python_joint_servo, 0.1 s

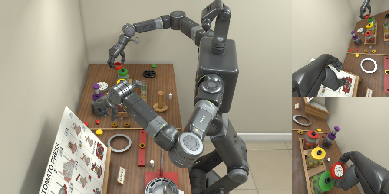R joints 88 57 -93 85 105 -51 -27, 542 -273 192, 0 0 -100, 66 75 0, 52, tips 15 13 124, 24 80 125, 6 81 125, -10 42 56, -22 42 51. L joints 87 79 -66 111 98 -72 -1, 418 330 333, 0 0 -100, -82 57 0, 26, tips 14 -26 124, 24 -67 125, 6 -67 125, -10 -40 66, -22 -39 60. Torso joints 390. Base. Camera 111 1220 1191, 13 -77 -63, -99 -17 0
right.servo_j([1.535, 0.988, -1.622, 1.477, 1.831, -0.891, -0.468])
right.gripper.move(0.052)
right.move_thumb(0.015, 0.013, 0.124)
right.move_index(0.024, 0.080, 0.125)
right.move_middle(0.006, 0.081, 0.125)
right.move_ring(-0.010, 0.042, 0.056)
right.move_little(-0.022, 0.042, 0.051)
left.servo_j([1.520, 1.379, -1.157, 1.939, 1.713, -1.264, -0.022])
left.gripper.move(0.026)
left.move_thumb(0.014, -0.026, 0.124)
left.move_index(0.024, -0.067, 0.125)
left.move_middle(0.006, -0.067, 0.125)
left.move_ring(-0.010, -0.040, 0.066)
left.move_little(-0.022, -0.039, 0.060)
torso.move(0.390)
base.move(0.000, 0.000, 0.000)

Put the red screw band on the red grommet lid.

right.servo_j([1.560, 0.934, -1.616, 1.511, 1.906, -0.945, -0.574])
right.gripper.move(0.037)
right.move_thumb(0.018, 0.047, 0.116)
right.move_index(0.022, 0.063, 0.122)
right.move_middle(0.006, 0.063, 0.121)
right.move_little(-0.021, 0.041, 0.052)
left.servo_j([1.523, 1.378, -1.155, 1.938, 1.714, -1.268, -0.021])
left.move_thumb(0.015, -0.026, 0.124)
left.move_little(-0.021, -0.039, 0.060)
torso.move(0.388)
